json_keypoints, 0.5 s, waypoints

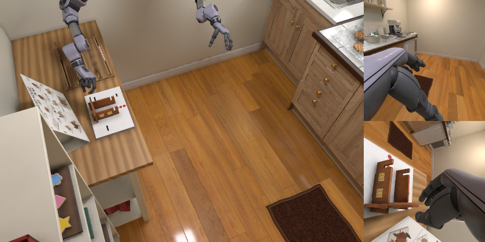R 470 -465 184, 53 -26 -80, 45 89 1, 21, tips 15 29 124, 22 65 125, 5 65 125, -11 40 66, -27 38 60. L 297 301 244, 63 -29 -72, -63 -74 -25, 96, tips 15 12 123, 26 -105 124, 5 -106 125, -16 -106 122, -40 -102 103. Base. Camera 1637 -114 1425, -58 8 -81, 15 99 -1
{"right": {"points": [405.6, -434.5, 280.6, 460.6, -483.7, 183.8, 479.0, -447.3, 184.3], "thumb": [14.7, 29.1, 124.1], "index": [22.1, 65.0, 125.5], "middle": [5.0, 64.6, 125.2], "ring": [-11.3, 39.7, 65.6], "little": [-27.1, 37.9, 59.8]}, "left": {"points": [222.0, 335.2, 330.7, 261.0, 258.0, 229.3, 333.9, 343.2, 258.7], "thumb": [15.0, 12.0, 123.1], "index": [25.9, -105.4, 124.4], "middle": [5.0, -106.2, 125.3], "ring": [-16.1, -106.4, 121.7], "little": [-39.7, -102.1, 103.2]}, "base": [0.0, 0.0, 0.000]}

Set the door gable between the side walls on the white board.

{"right": {"points": [402.0, -409.9, 287.5, 420.2, -481.0, 190.3, 456.0, -459.7, 190.4], "thumb": [14.7, 28.1, 124.1], "index": [22.1, 66.1, 125.5], "middle": [5.0, 65.6, 125.2], "ring": [-11.5, 39.7, 65.7], "little": [-27.5, 38.3, 59.2]}, "left": {"points": [221.9, 335.0, 330.7, 260.9, 257.8, 229.3, 333.8, 343.1, 258.8]}, "base": [0.2, 0.1, 0.000]}
